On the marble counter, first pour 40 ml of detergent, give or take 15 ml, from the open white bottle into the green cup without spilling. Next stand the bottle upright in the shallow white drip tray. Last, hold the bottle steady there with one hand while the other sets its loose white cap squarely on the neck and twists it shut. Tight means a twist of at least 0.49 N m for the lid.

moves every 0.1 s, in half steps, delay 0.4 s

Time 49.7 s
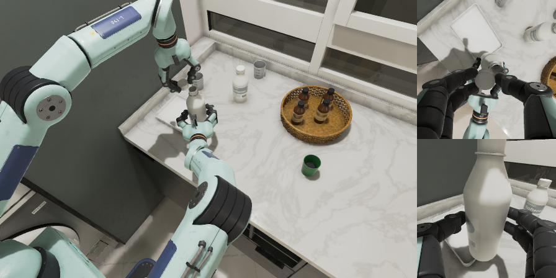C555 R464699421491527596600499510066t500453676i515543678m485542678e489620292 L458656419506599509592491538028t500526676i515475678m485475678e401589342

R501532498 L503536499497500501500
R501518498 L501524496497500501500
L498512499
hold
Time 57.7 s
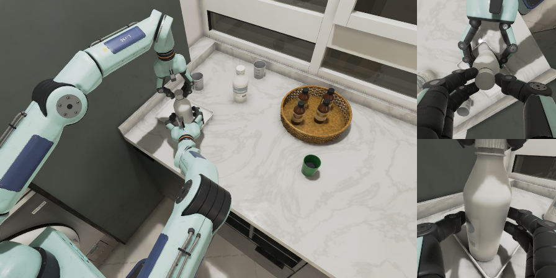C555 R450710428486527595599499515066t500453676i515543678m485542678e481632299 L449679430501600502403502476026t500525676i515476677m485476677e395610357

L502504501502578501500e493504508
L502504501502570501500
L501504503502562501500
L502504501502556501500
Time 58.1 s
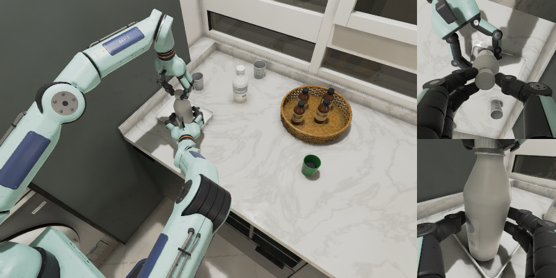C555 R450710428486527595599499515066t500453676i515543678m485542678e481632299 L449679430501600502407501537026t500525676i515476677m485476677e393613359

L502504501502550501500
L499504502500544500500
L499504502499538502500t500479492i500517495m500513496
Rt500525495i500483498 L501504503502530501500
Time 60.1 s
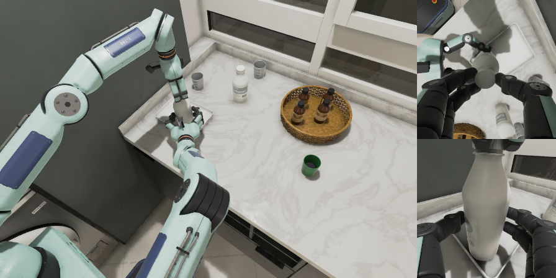C555 R450710428487527595599499514066t500452677i515542678m485541677e481632299 L449679430501600501466499594026t500525676i515475678m485479677e393615360

Ri500501500 L499504502500498500500t500501500
Rt500501500i500501500m500501500 Li500500499m500498500
Rt500498500i500503500m500502500 L498502499500498500500t500502500i500498500m500496501
R501500498t500494500i500508500m500509500 L498500499500496500500t500507500i500494500m500490501
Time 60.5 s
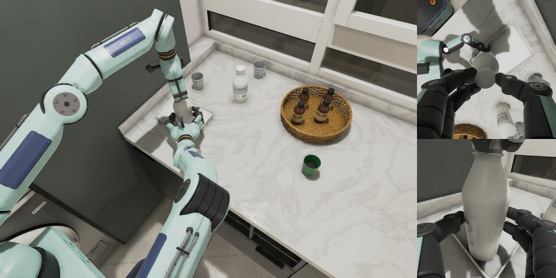C555 R450710428487527595599499514068t500451677i515542678m485541677e481632299 L449679431501600502468499595028t500526676i515473678m485479677e393615360

R503500488t500493499i500509500m500510500 L500490500503498499500t500509500i500492500m500488501
R503496471t500496499 L501476498503500497500t500506500i500495500m500491500
R507492451t500500499 L499456497507500494500t500502500i500499500m500496500
R510490437t500503500 L498444495510500491500
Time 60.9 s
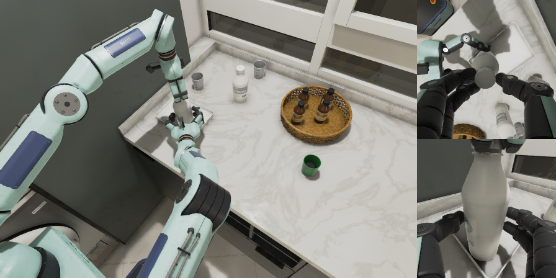C555 R450710428486527595599499515072t500449677i515544678m485543678e481632299 L449680431501600502467499594031t500528677i515472678m485477677e393615360

R510486437496500499500 L492446488512500492500
R508484443494500500500 L487454480512500492500
R508484447494500500500 L483460478512500492500
R508482447492498499500 L482460476513500490500
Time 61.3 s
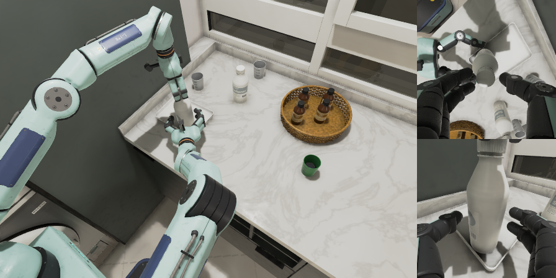C555 R451709422486527595599499515086t500444676i515552678m485552678e485629296 L449675431503600504466497594047t500536677i515466678m485466678e389608360

R508476441490498498500 L478458468513500488500
R509472439488500497500e506428470 L474458462515500489500
R508474447487500499500e498434473 L475464464513500490500
R505480461490500498500e498448478 L483474474509500493500
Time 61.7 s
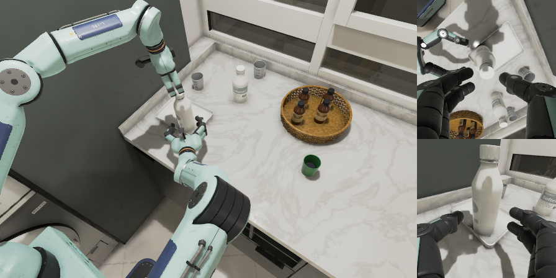C555 R453706409486530594599499515084t500446676i515552678m485552678e491620291 L447665428509599513465490593047t500535677i515466678m485466678e376591357

R504490480494500500500e499472487 L492488488
R500496494
L500500500
hold
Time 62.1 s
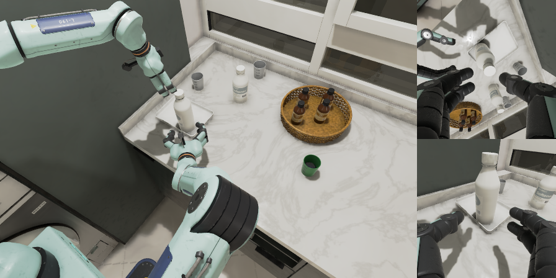C555 R455701397486538592599499515084t500446676i515552678m485552678e493607285 L442656421517596524464483592047t500535677i515467678m485466678e361576351

hold
hold
hold
hold
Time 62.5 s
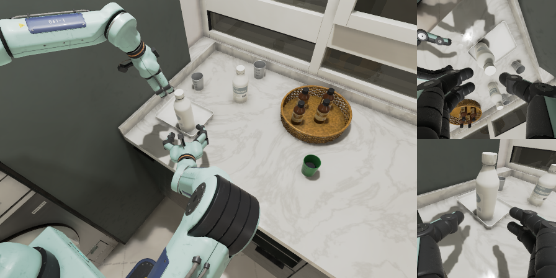C555 R455700394486540591599500515084t500446676i515552678m485553678e492603283 L441655419518595526464482591047t500535677i515467678m485466678e359574349

hold
hold
hold
hold
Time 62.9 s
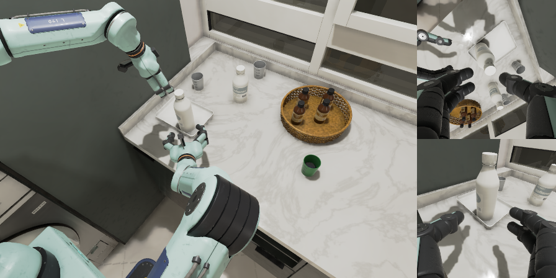C555 R455700394486540591599500515084t500446676i515552678m485552678e492603283 L441655419518595526464482591047t500535677i515467678m485466678e359574349

hold
hold
hold
hold
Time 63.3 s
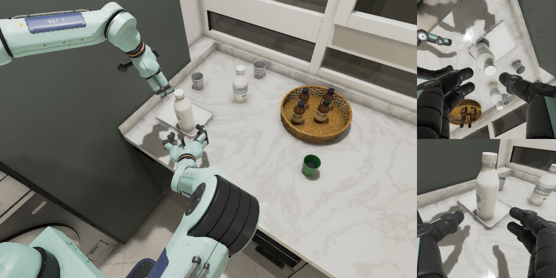C555 R455700394486540591599500515084t500446676i515552678m485552678e492603283 L441655419518595526464482591047t500535677i515467678m485466678e359574349

hold
hold
hold
hold
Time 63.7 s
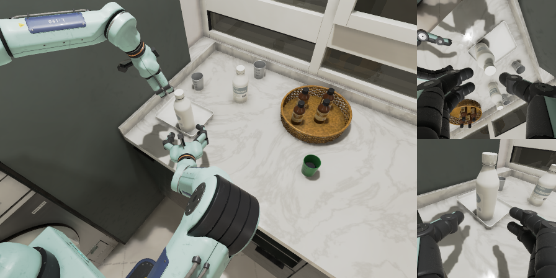C555 R455700394486540591599500515084t500446676i515552678m485552678e492603283 L441655419518595526464482591047t500535677i515467678m485466678e359574349

done
